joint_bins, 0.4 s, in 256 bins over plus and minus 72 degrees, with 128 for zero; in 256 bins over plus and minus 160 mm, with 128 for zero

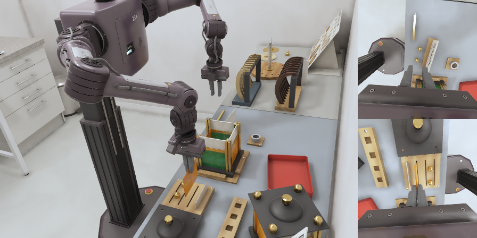R joints 95 49 -122 108 -62 -5 58, 422 -227 153, 0 0 -100, -100 1 0, 2. L joints 92 60 -111 124 -73 -10 61, 365 233 196, 0 0 -100, 100 -2 0, 22. Torso joints 823. Base. Camera 805 -986 882, -40 75 -53, 91 40 -11

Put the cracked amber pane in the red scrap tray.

138 133 134 137 116 134 133 0 125 93 138 118 122 133 155 51 128 128 128 128
